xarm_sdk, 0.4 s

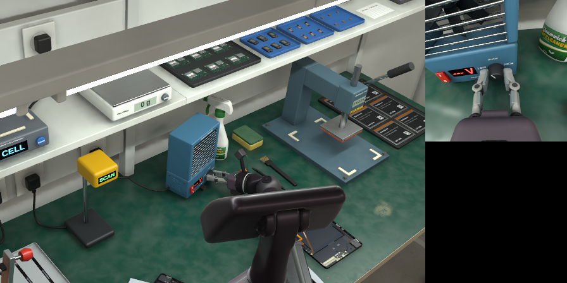R 436 780 38, -27 93 -26, 96 24 -14, 24. Camera -630 -229 1260, 58 56 -60, 74 -66 10
arm.set_servo_cartesian([436.1, 780.0, 37.7, -152.0, -72.7, 77.3])
arm.set_gripper_position(296)

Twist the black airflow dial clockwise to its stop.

arm.set_servo_cartesian([434.9, 780.7, 36.6, -115.0, -51.0, 45.6])
arm.set_gripper_position(227)
